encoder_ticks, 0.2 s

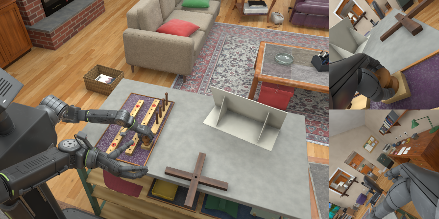R joints 139 24 -117 117 -144 64 26, 559 22 537, 68 73 -1, 72 -68 -15, 81, tips 13 -10 103, 18 89 104, 3 90 105, -11 90 102, -24 88 86. L joints -29 34 28 118 33 -55 11, 381 458 48, 14 3 -99, -96 -25 -14, 27, tips 13 -19 104, 18 -60 105, 4 -56 106, -11 -53 102, -23 -54 92. Torso joints 811. Base. Camera 797 -399 1165, -25 69 -68, 94 33 -1
3626,2322,713,3379,410,2780,2346,81,13,-10,103,18,89,104,3,90,105,-11,90,102,-24,88,86,1720,2429,2367,3393,2426,1418,2176,27,13,-19,104,18,-60,105,4,-56,106,-11,-53,102,-23,-54,92,811,0,0,2048

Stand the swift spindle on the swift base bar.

3627,2322,713,3380,410,2780,2346,81,13,-10,103,18,89,104,3,90,105,-11,90,102,-24,88,86,1720,2443,2385,3418,2439,1388,2188,11,13,-25,104,18,-58,105,4,-51,105,-11,-53,102,-23,-54,92,811,0,0,2048
